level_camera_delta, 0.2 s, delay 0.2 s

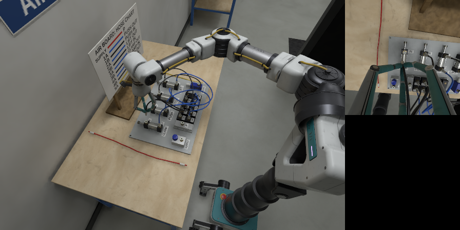R -137 799 572, 1 100 -1, 67 0 74, 3, tips 0 -7 200, 9 5 200, -7 4 200. Base. Camera 1841, 0 83 56, 100 1 0

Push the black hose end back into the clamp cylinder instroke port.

R490553519501507501497t500509497i490494496m510494496 B500500500
